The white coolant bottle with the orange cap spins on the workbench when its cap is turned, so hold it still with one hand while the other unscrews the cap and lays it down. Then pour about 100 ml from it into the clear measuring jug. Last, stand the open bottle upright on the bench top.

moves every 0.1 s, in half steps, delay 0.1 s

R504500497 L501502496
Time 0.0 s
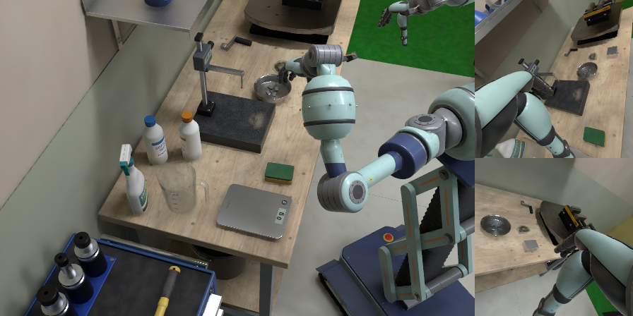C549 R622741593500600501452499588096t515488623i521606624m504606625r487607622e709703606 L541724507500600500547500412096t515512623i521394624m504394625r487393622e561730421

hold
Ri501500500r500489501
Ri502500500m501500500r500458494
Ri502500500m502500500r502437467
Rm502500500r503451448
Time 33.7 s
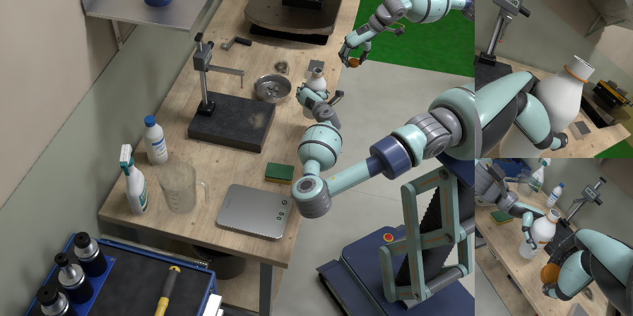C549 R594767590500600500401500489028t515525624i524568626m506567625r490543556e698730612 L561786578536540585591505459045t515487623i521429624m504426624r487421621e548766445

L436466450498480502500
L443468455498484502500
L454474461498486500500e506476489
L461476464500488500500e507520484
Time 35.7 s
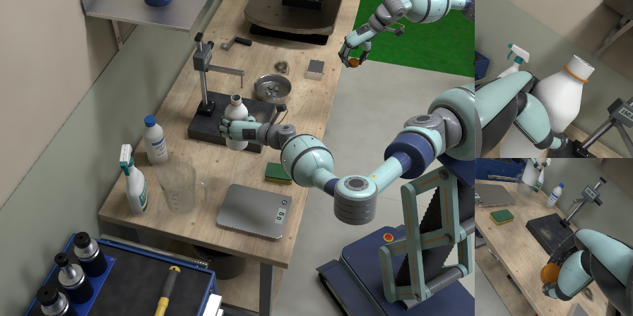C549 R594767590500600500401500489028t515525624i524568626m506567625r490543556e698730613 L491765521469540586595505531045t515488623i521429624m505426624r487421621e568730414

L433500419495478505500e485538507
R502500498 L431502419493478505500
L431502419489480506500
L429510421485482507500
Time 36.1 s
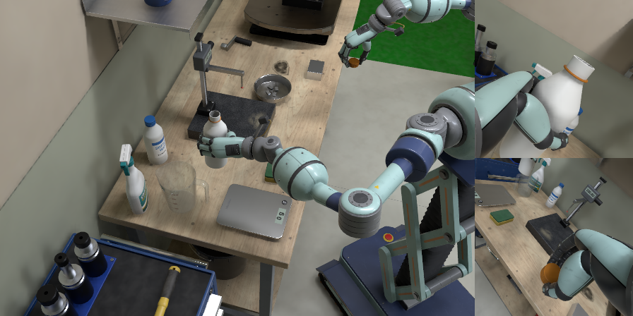C549 R594767590500600500401500489028t515525624i524568626m506567625r490543556e698729613 L474766503454541578588510547045t515488623i521429624m505426624r487421621e570736411

L426510426481484509500
L425514434476486512500
Rt504520495 L424518440470490515500
L428520448466494516500
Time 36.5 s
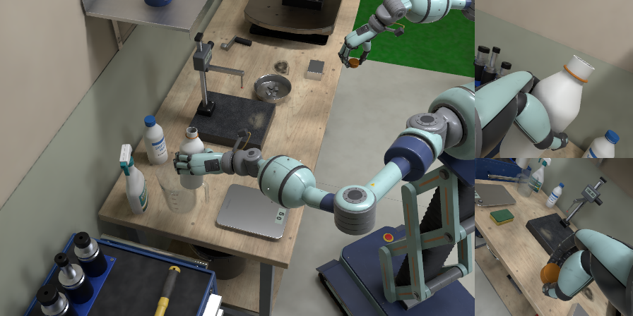C549 R594767590500600500401500489028t515525624i524568626m506567625r490543556e698730613 L457769487442548566581523554045t515488623i521429624m505426624r487421621e567737414

L433522457466498516500
L441522464468498516500
L447518467470498515500
Rt501520494 L461512474478500512500
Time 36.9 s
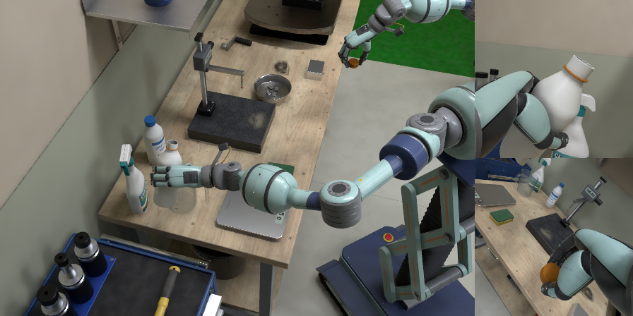C549 R594767590500600500401500489028t517525625i524568626m506567625r490543556e698729613 L441775477434554552575545548045t515488623i521429624m505426624r487421621e560740420

L477508484485500507500
L492502491
hold
L504496497
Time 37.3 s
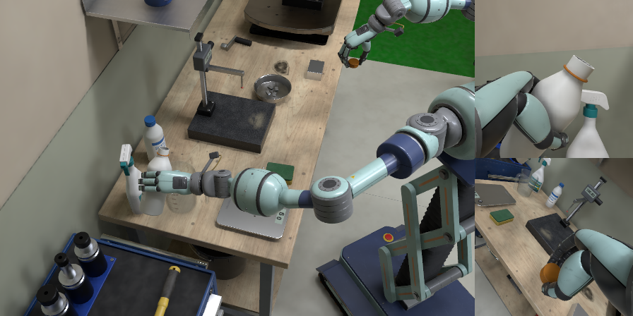C549 R594767590500600500401500489028t516525625i524568626m506567625r490543556e698729613 L434777474431556545572555542045t515488623i521429624m505426624r487421621e557742424

hold
R502500498
R494510499500502500500
R486526500500504500500
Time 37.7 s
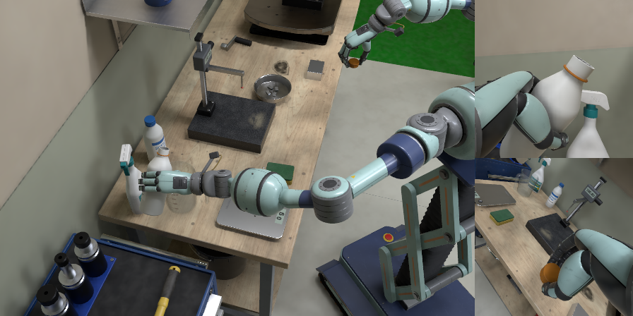C549 R594768590500600500401500489028t516525625i524568626m506567625r490543556e698730613 L434777474431556545572555542045t515488623i521429624m505426624r487421621e557742425

R470548505500506500500
R457570508500510500500t500520494
R449582509500512500500
R447584510502512502500
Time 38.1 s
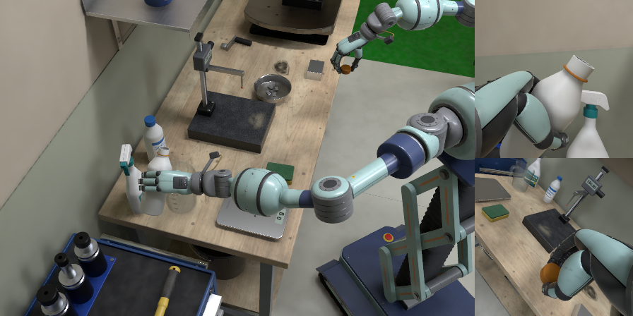C549 R589776592500600500400500493028t516525625i524568626m506567625r490543556e692735611 L434777474431556545572555543045t515488623i521429624m505426624r487421621e557742425

R449584509502512502500
R451586509500510502500
R455588508500510502500
R459590507502512500500
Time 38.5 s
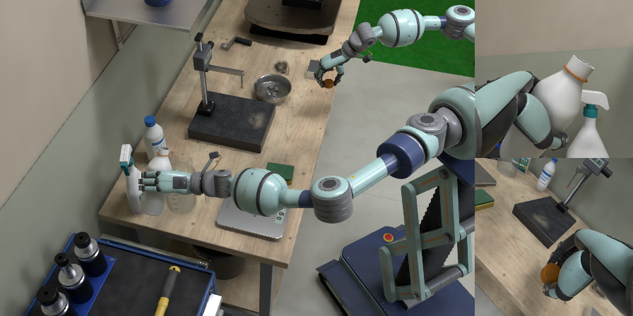C549 R575797596500600499400500502028t515525624i524568626m506567625r490543556e682745606 L434777474431556545572555543045t515488623i521429624m505426624r487421621e557742425

R470592503502510500500
R482594501500508502500
R496586499500506502500
R503574495
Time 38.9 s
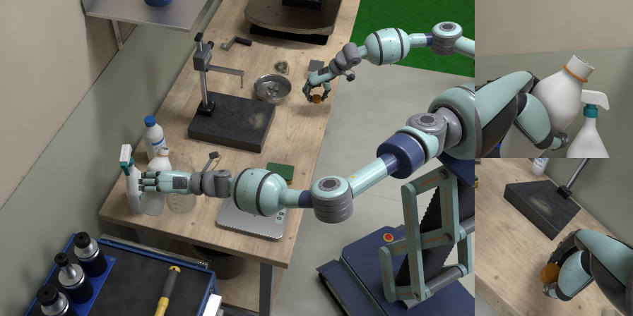C549 R567817598501600499400501509028t515525624i524568626m506567625r490543556e674756600 L434777474431556545572555543045t515488623i521429624m505426624r487421621e557742424

R505556495502502502500t503520495m499492497
R507542495
R505526495
R505514495
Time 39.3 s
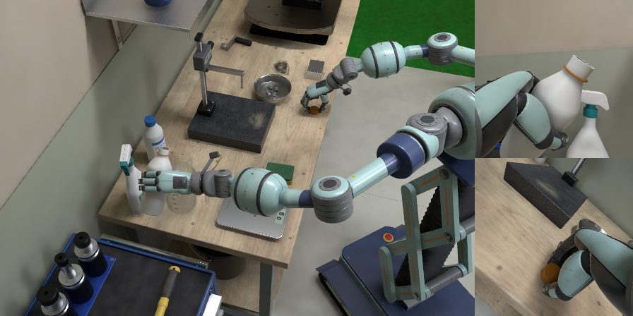C549 R567831598500600500401500511028t515525624i524568626m506567625r490543556e673763597 L434777474431556545572555543045t515488623i521429624m505426624r487421621e557742425

hold
hold
hold
R508514497t501512498i499494499m500496499
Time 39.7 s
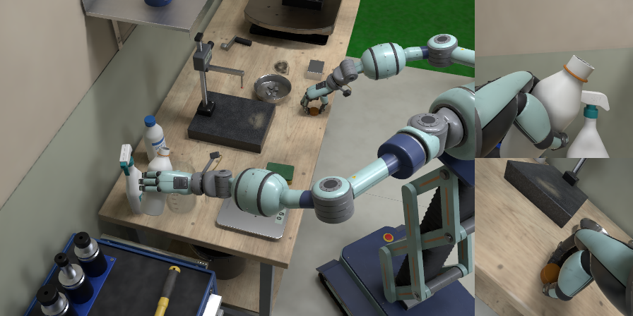C549 R567832598500600500401500511028t515525625i524568625m505567625r490543556e672764596 L435777473431556545572555543045t515488623i521429624m505426624r487421621e557742425

Rt500501500i500499500m500499500
Rt500499500i500501500m500501500
Ri500501500
R508514497t500499500i500501500m500501500
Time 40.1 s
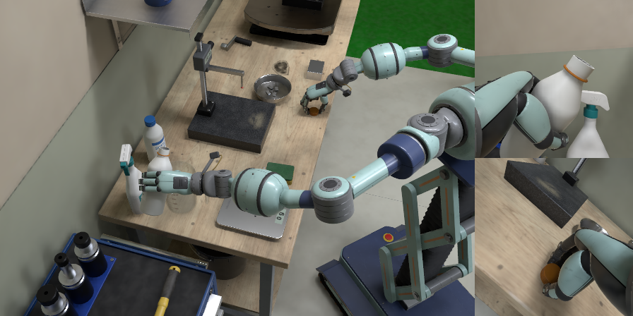C549 R567832598500600500401500511029t514524625i524569626m505568625r490543556e672764596 L434777473431556545572555543045t515488623i521429624m505426624r487421621e557742425

Rt500498500i500502500
Rt500495500i500506500m500504500
Rt501490500i500510500m500509500r500498504
Rt501485500i500515500m501515500r500497506
